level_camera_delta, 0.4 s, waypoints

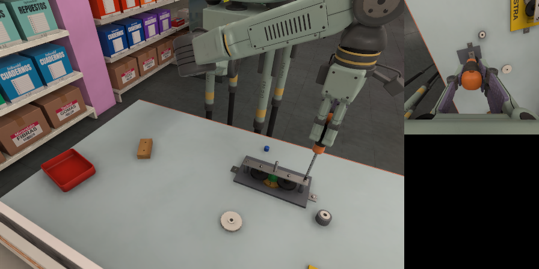R 260 307 394, 0 100 -1, -65 -1 -76, 30. Base. Camera 520, 0 63 78, 100 0 0

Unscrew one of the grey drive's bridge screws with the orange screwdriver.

R500501501501388501471
